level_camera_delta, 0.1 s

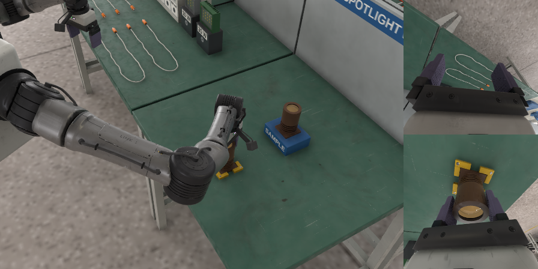R 79 975 860, -1 100 0, -59 0 -81, 57. L -391 790 1192, 0 100 0, -81 0 58, 94. Base. Camera 1062, 0 73 69, 100 0 0

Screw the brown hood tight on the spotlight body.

R501500500500556500490 L500500500
